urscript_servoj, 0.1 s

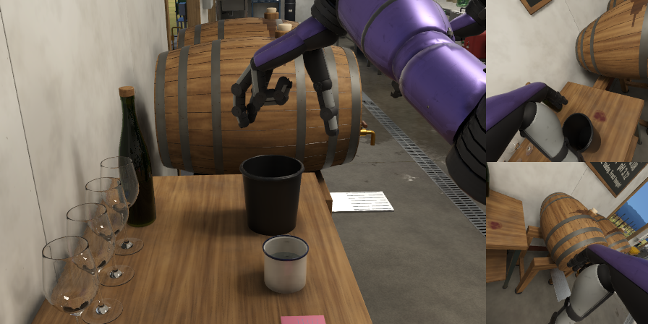R joints 108 11 -82 108 68 -100 93, 660 67 1120, 0 0 -100, 100 0 0, 168, tips 26 -18 216, 37 182 218, 7 183 219, -22 184 213, -49 181 180. L joints 102 73 -73 109 70 -88 50, 744 607 1155, 0 -1 -100, -95 -30 0, 168, tips 27 19 216, 41 -183 218, 11 -183 219, -17 -70 116, -37 -69 104. Torso joints 409. Camera 85 1420 1482, 65 -66 -38, -72 -70 -2
servoj([1.8805, 0.1990, -1.4317, 1.8801, 1.1912, -1.7380, 1.6191]) # right
rq_move(0) # right
set_thumb([0.026, -0.018, 0.216]) # right
set_index([0.037, 0.182, 0.218]) # right
set_middle([0.007, 0.183, 0.219]) # right
set_ring([-0.022, 0.184, 0.213]) # right
set_little([-0.049, 0.181, 0.180]) # right
servoj([1.7804, 1.2736, -1.2804, 1.8960, 1.2288, -1.5412, 0.8774]) # left
rq_move(0) # left
set_thumb([0.027, 0.019, 0.216]) # left
set_index([0.041, -0.183, 0.218]) # left
set_middle([0.011, -0.183, 0.219]) # left
set_ring([-0.017, -0.070, 0.116]) # left
set_little([-0.037, -0.069, 0.104]) # left
set_torso([0.409])

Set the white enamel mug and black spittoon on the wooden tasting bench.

halt
